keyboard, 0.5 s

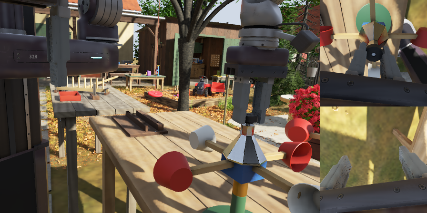R -156 27 247, 0 100 0, 77 0 63, 94. L 168 102 438, -1 100 1, -97 0 -24, 29. Base. Camera 349, 1 21 98, 100 -5 0

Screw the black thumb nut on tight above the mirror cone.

L> e54 j1 x9
